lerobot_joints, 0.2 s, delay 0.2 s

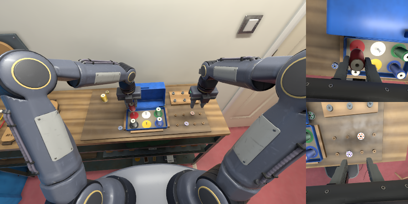R joints -22 20 -28 109 -14 53 4, 418 -252 166, 0 0 -100, 0 -100 0, 40. L joints -13 40 10 96 -31 56 41, 472 78 125, 1 0 -100, 0 -100 0, 32. Torso joints 551. Base. Head -4 53. Camera 47 -6 716, 59 -4 -80, -7 -100 0
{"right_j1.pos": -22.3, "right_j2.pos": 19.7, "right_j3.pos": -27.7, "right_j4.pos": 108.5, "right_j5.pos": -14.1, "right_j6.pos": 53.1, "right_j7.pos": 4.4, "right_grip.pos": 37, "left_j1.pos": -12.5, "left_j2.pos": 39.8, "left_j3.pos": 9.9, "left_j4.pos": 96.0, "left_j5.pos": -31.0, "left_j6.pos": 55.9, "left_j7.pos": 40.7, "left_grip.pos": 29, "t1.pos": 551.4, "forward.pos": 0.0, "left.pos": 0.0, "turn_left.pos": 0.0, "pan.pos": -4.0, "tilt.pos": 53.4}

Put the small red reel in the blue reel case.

{"right_j1.pos": -22.3, "right_j2.pos": 19.8, "right_j3.pos": -27.7, "right_j4.pos": 108.5, "right_j5.pos": -14.1, "right_j6.pos": 53.1, "right_j7.pos": 4.4, "right_grip.pos": 37, "left_j1.pos": -12.3, "left_j2.pos": 42.2, "left_j3.pos": 8.7, "left_j4.pos": 97.2, "left_j5.pos": -32.3, "left_j6.pos": 52.2, "left_j7.pos": 41.7, "left_grip.pos": 0, "t1.pos": 551.4, "forward.pos": -0.1, "left.pos": -0.2, "turn_left.pos": 0.0, "pan.pos": -3.9, "tilt.pos": 53.3}
